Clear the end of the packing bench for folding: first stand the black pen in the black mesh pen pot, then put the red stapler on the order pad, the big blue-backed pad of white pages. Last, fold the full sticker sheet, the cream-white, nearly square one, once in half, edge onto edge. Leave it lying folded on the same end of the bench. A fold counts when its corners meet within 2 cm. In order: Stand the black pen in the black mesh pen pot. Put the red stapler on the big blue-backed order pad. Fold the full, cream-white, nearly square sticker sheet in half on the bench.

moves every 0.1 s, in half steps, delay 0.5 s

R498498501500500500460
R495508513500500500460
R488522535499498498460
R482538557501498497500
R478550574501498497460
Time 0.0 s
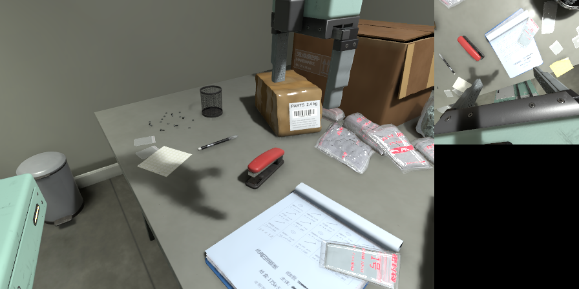C531 R527537344500600500538500408110e466430308

R474556584501496497462
R473558589501496497500
R475558588503496497500
R474558586503496497500
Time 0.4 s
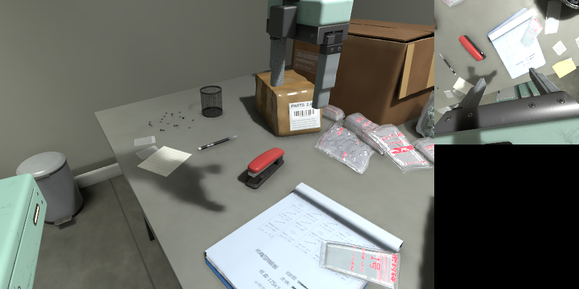C531 R525541351501600500539500408070e468433312

R473558587
R473558587501498497500
R474558586503496497500
R475556588503496497500
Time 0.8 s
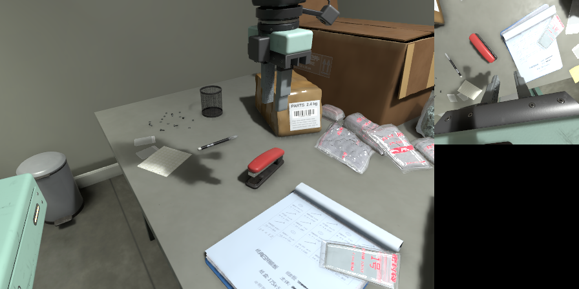C531 R521552367502600500541500409032e470438321

R476556585503496497500
R474558586
R474558586503496497500
R473558589
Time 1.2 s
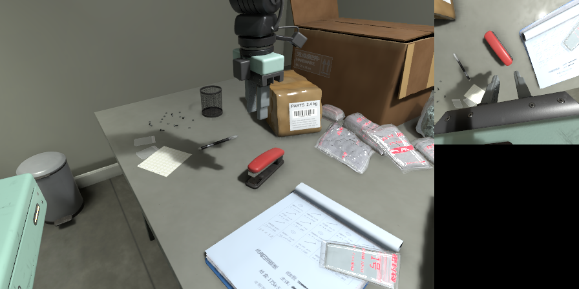C531 R515566387504600502544500410032e472450338

R474556586503496497500
R474554586
R474550590503496497500
R475548592502496495500
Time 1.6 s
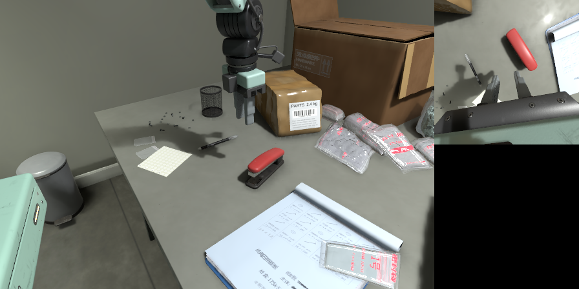C531 R511577403505600503545500411032e471460348

R478538578
R481526560501498497500
R490512534
R495504515
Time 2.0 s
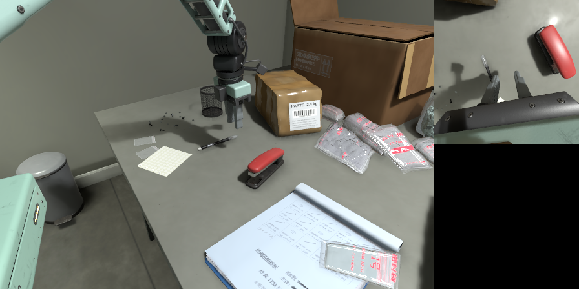C531 R505591425507600504548500412032e468481362

hold
hold
hold
hold
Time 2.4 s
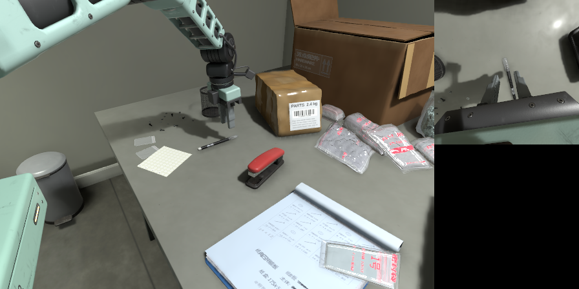C531 R502597437509599505549499413032e465493368

hold
R499496498
R499494498
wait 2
R499504498
R509534494500498500500
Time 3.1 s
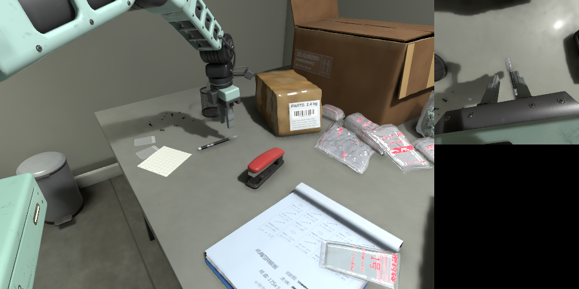C531 R502597438509599505549500413032e465496368

R517564493500496500500
R515564494
R506542500
R501520502
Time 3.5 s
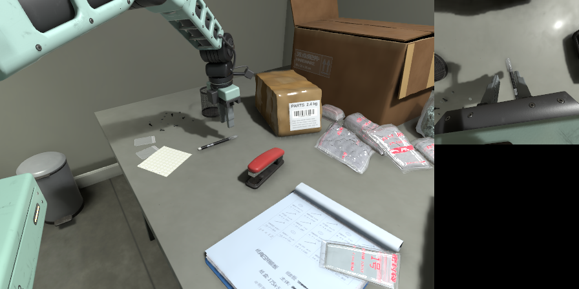C531 R502597438509599505549500413032e465495368

hold
hold
R499496498500500500468
hold
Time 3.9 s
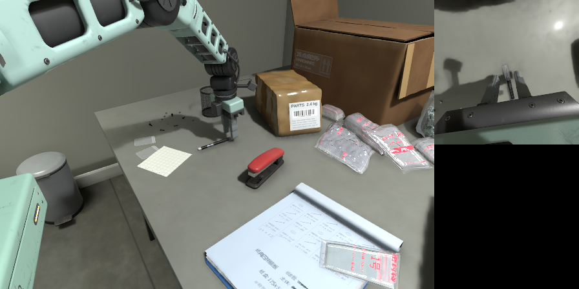C531 R504607437509599505551499414032e468503369

hold
hold
hold
hold
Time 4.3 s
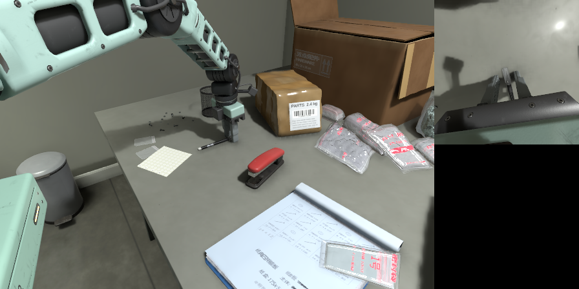C531 R505610437509599505551500414032e468506369

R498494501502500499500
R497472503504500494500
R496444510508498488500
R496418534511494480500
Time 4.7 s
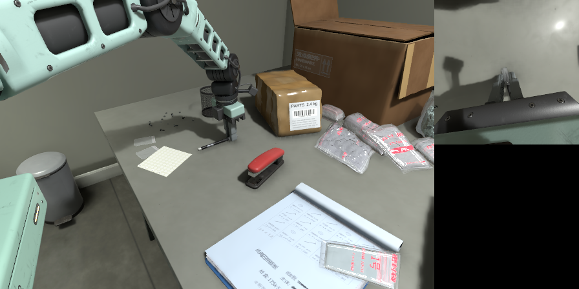C531 R505610437509599505551500414013e468506369

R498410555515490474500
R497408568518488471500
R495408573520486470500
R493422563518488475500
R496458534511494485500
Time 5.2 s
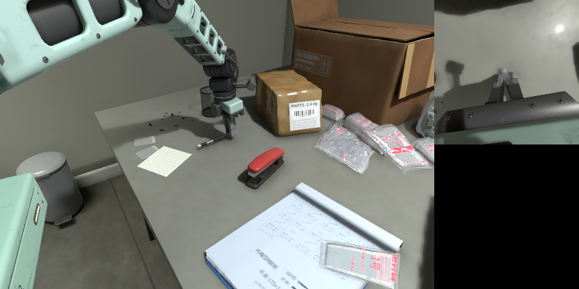C531 R505602439515598509552500415014e464497369

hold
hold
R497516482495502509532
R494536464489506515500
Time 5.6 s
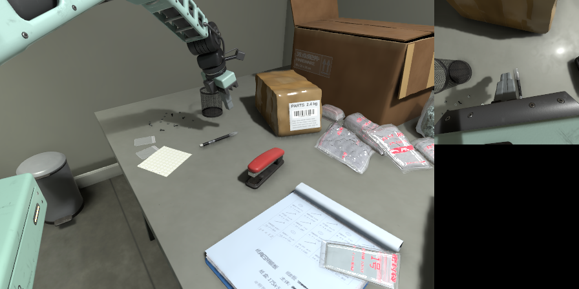C531 R504586452531593522558500419000e456491370

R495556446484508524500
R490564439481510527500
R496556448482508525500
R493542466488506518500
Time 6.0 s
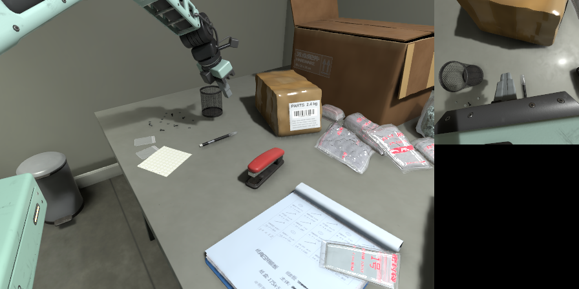C531 R504581456536589527561500420000e452489371

R497522482494504511500
hold
hold
hold
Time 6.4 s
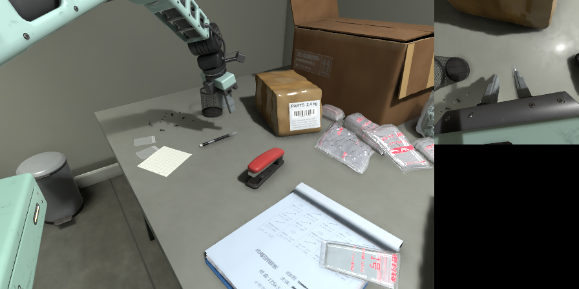C531 R503593445521597514555500417032e461494369

hold
R507534501
R515568505
R514568503
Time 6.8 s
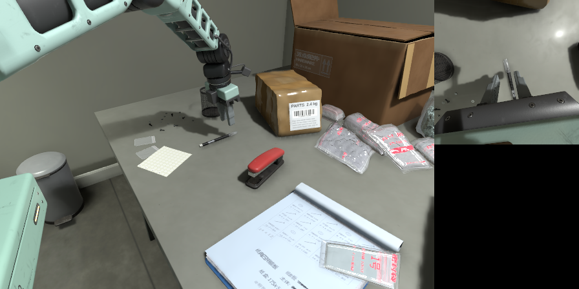C531 R502597442514598509554500416032e463496369

R506540504
R501516502
R500504500
hold
R500498500500500500468
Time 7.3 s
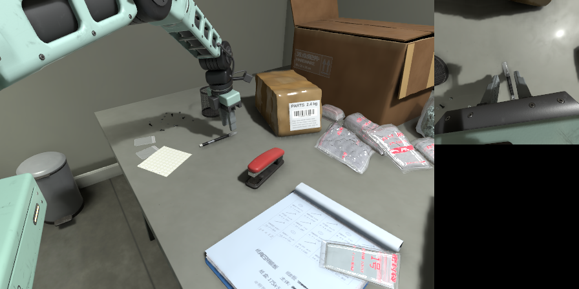C531 R505606443514599509554500416032e465507370

hold
hold
hold
hold
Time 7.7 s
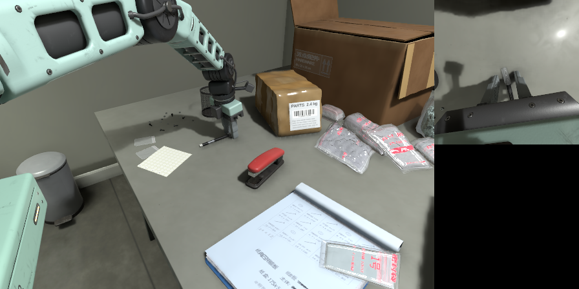C531 R505610443515598509554500416032e466509370

hold
R497492499501500497500
R497470503504498494500
R497442514508496488500
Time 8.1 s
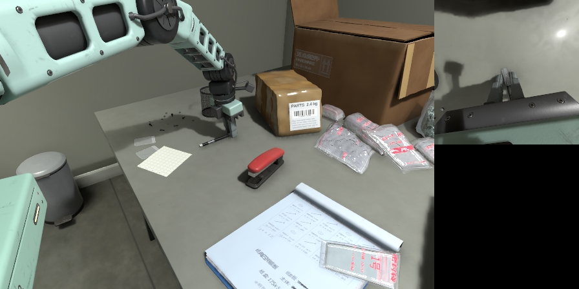C531 R505610443514599509554500416013e466510370

R497418536513492480500
R494408554517488474500
R492408566521484472500
R492408570523482471500
R489410569523482471500
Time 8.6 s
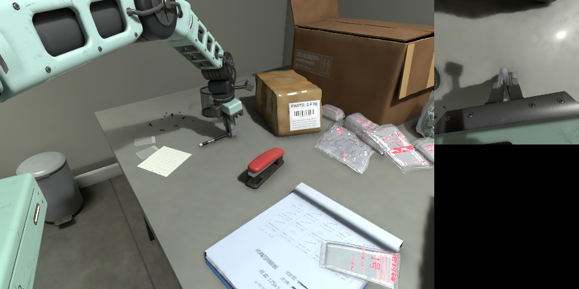C531 R505608443516598511554500416013e465507370

R486414566524482473500
R485416564526482474500
R486422562526482474500
R484432562526482474500
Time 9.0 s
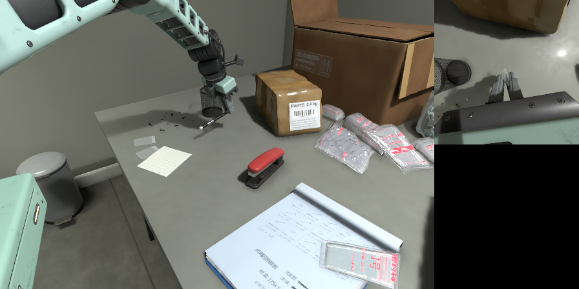C531 R504588456533591526562500422013e454493371

R484442562527482476500
R484450562530482477500
R485458560530482479500
R485470560530482479500
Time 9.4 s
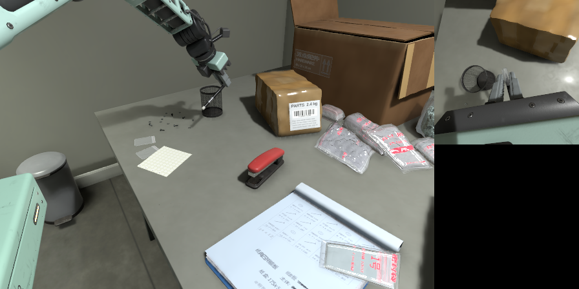C531 R502570470544577546572500431013e445488372

R487476559530484479500
R487482557531484481500
R487484553532482483500
R489488541526484485500
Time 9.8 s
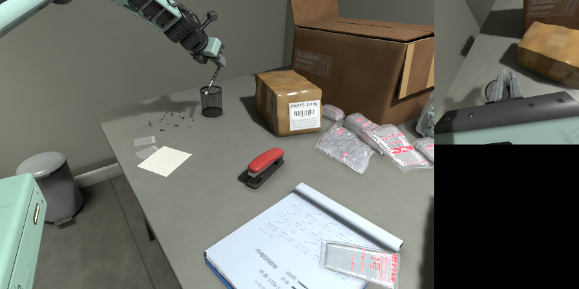C531 R499558483548558566581500441013e437492373

R491492530520490490500
R495496515511494495500
R499498503504498498500
hold
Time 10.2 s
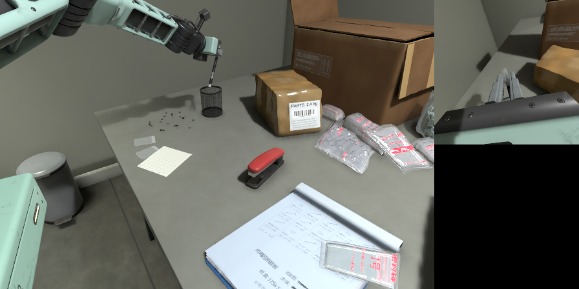C531 R496554496546535582587500451013e432508376

hold
R499498498
hold
R503510503
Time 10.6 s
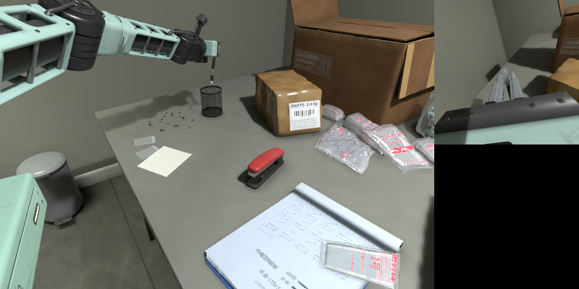C531 R495553501541523588591500458013e432517376

R508532510
R507560506
R494578490
R486584476
R483582468
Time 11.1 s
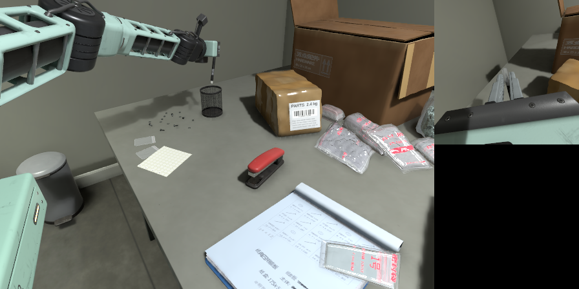C531 R495554502542523588590500457013e433518376

R486572471502500499513
R490548480
R495526487
hold
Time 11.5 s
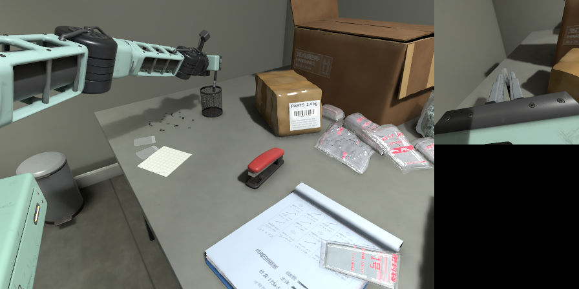C531 R495569500541523588590500457013e434531375

hold
hold
hold
hold
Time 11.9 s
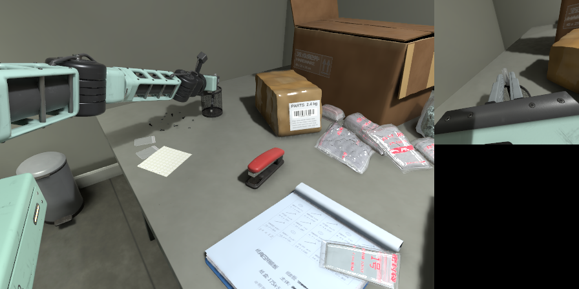C531 R493580496541522588591500458013e430540373

R497498499
hold
hold
hold
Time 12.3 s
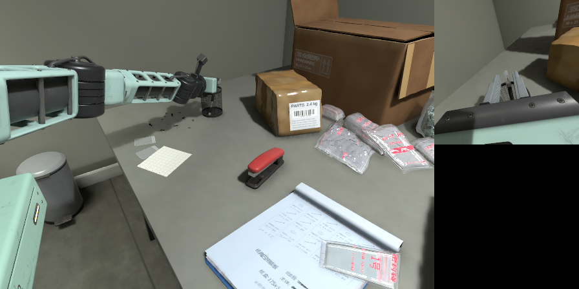C531 R493581496541522588590500457026e429541373

R494482479498500501500
R490468454496502502514
R496458431489502505500e426398509
R512458413478504509500e451366507
R524458404471506514500
R527462403470506517500
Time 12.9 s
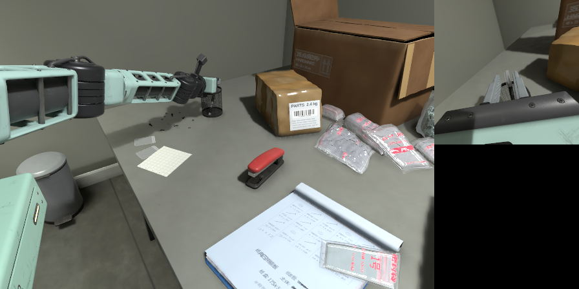C531 R493579494542522588590500457026e426538374

R534462402468506517500
R534460404466506518500
R536460403466506518500
R535462406468506517500e604358443
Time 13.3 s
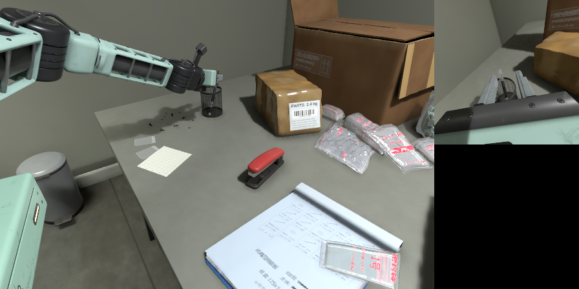C531 R494571478542536583589499455040e415513375

R529470421476504514500
R523482439481504512500
R518492449483504511500
R519492451484504509528
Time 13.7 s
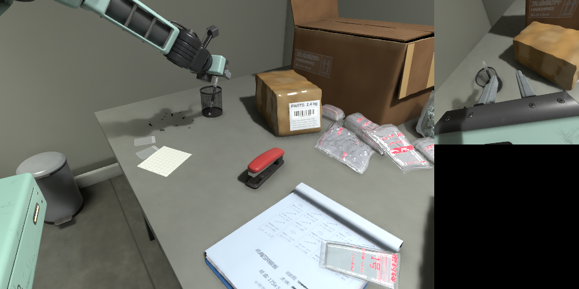C531 R500565460540556573588500452040e423487371

R521498450484502509500
R519506447482502509500
R523508445483504511500e613490437
R517516441482504514500e587500448
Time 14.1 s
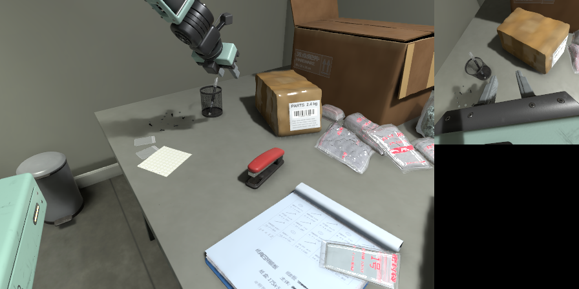C531 R506560444535572560586500449040e447461358

R522532426476504516500e587512449
R527544413471504518500e590522450
R530550410472504520500
R531550412472506520500
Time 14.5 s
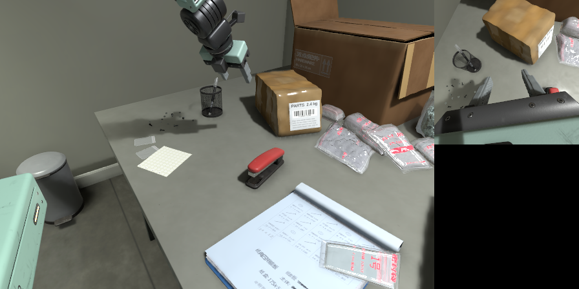C531 R510561435533579551585499447068e466456348

R531554412472506520500
R530558414470506521500
R529568423470506523500
R523572435473506519500
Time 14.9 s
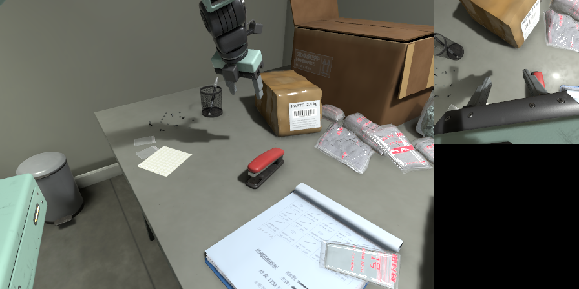C531 R517569417522592533583500444068e488459335

R516562450478504515500
R509542468485502510500
R503520486
hold
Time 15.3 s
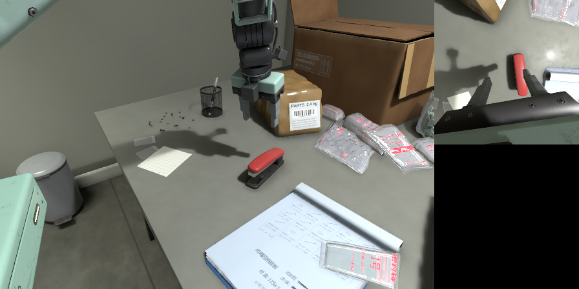C531 R524582399509599512580500441068e500469329

R499498498
hold
hold
R498526501500502500500e509524505
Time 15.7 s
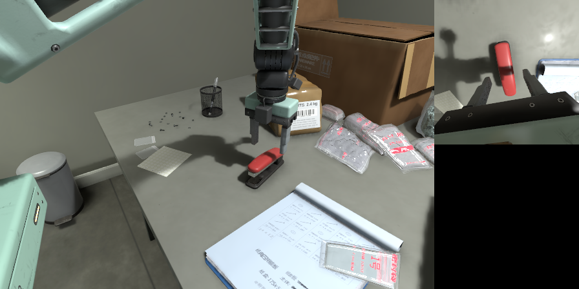C531 R526592392500600500579500439068e506478330

R496562502500506500500
R496576502500506500500
R498560501
R497538499500502500500
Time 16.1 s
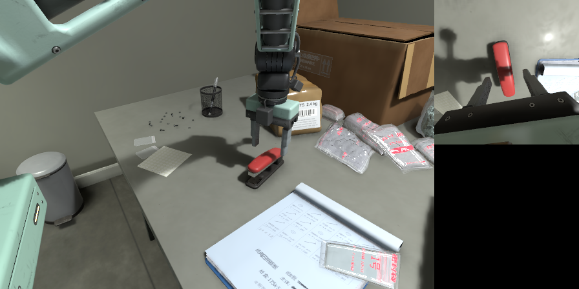C531 R526592392500600500579500439068e506478330

hold
hold
R500496500500500500460
R500498500500500500460
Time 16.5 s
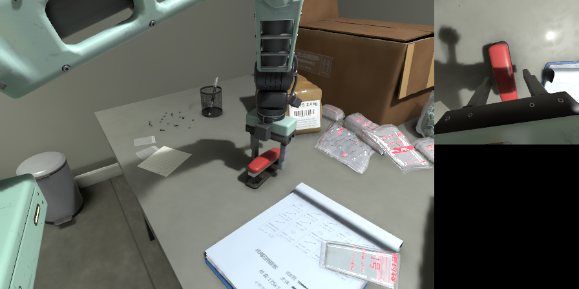C531 R526605392500600500577500437068e508487333

R500498500500500500460
R497498499
R497498499500500500460
R499498498499500498464
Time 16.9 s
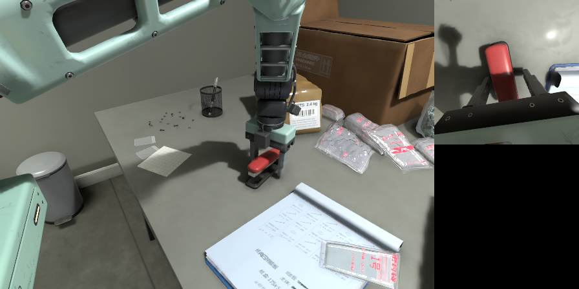C531 R526607392500600500577500436068e508489334

hold
R498480496500500500500
R499456492
R498438468
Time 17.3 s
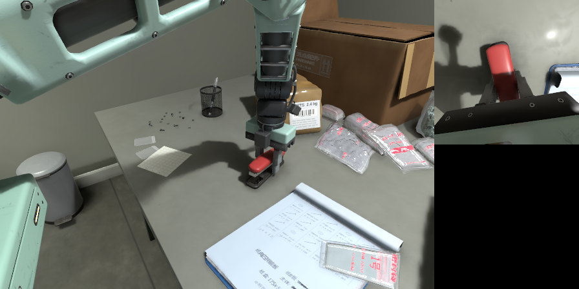C531 R526607392500600500577500436035e508489334

R498436436500498500500
R497450408e507430432
R496474396e510444429
R498490389
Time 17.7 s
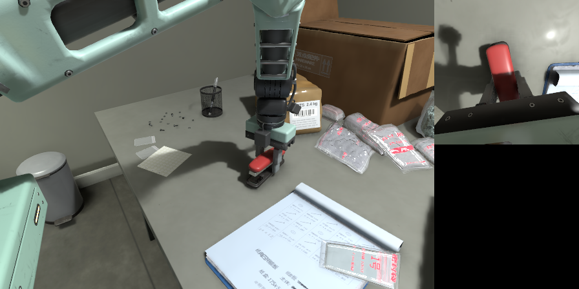C531 R526603391500600500577500436035e507485332

R499494386500498500500
R498494389
R497494387
R496502389498498501500
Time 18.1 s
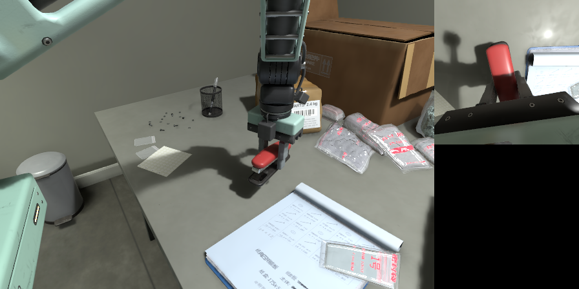C531 R526594374500600500577500437035e508472320

R497512391
R497522413500498500500e508498462
R498526442e511510480
R497522471e509512496
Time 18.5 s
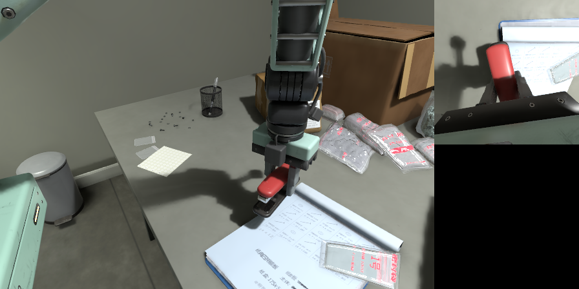C531 R526594353500600501578500438035e508465310

R498508490
hold
hold
hold
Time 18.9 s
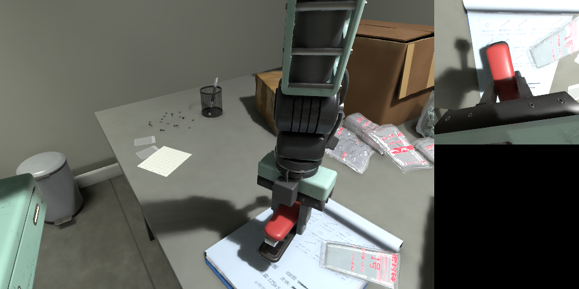C531 R526597333500600501579501438035e509461300

hold
hold
R497498503
hold
hold
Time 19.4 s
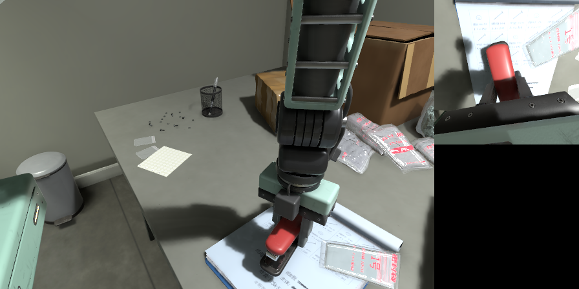C531 R526599331500600500579500438035e510463299

hold
R497512499
R497528499500500500527
R496528500
R498514501
R498504501
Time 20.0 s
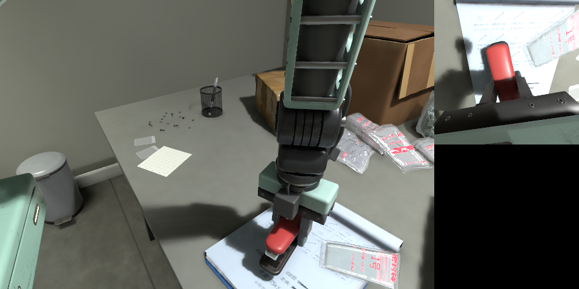C531 R526600331500600500579500438035e510463300

hold
hold
hold
hold
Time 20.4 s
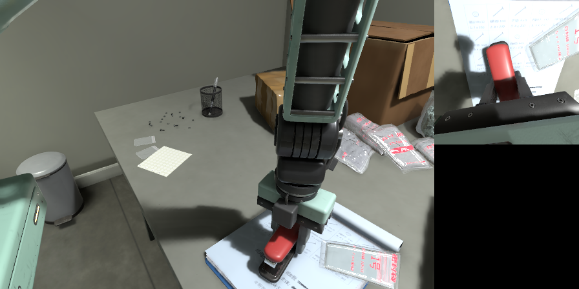C531 R525605331500600500579501439035e512467303

hold
R498470501
R498438501
R490412508
R479408522500498500500
R456436550
R435474574498496501500e470482549
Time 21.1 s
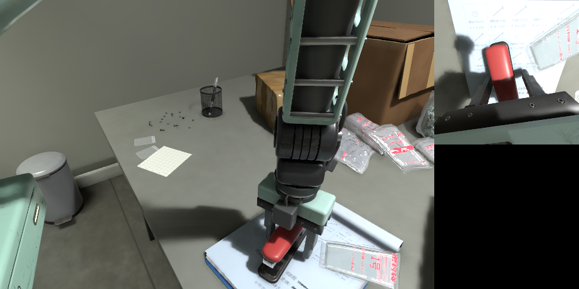C531 R525605331500600500579500439062e511465302

R422494590498496501500e473498571
R422498590500496500468e473500576
R422500590500496500500e469502577
R422504590500496500500e468508576
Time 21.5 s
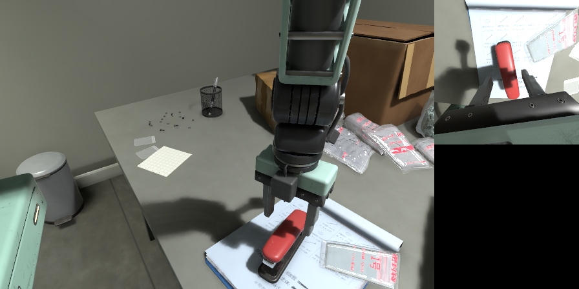C531 R523587334500600501579500439062e503453298

R422508590500496500500
R422512590502496499500
R424516589502494499500
R425520587
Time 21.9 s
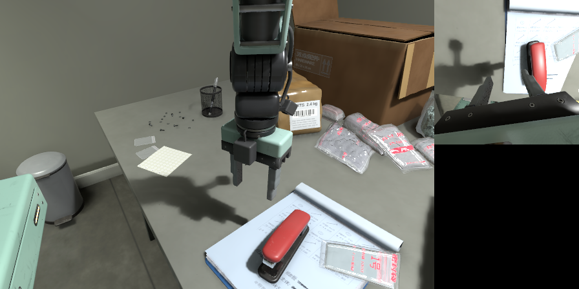C531 R507586353500600500581500441062e497453314

R427524586500496500500
R427528586500496500500e471544568
R427532586500496500500e471550568
R428534583500496500500
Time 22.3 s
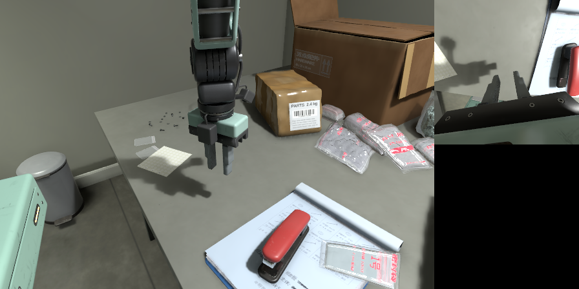C531 R493588369500600500582500443030e492456326

R429538581502496499500
R437540573503496501500
R452534556
R469526536500498500500
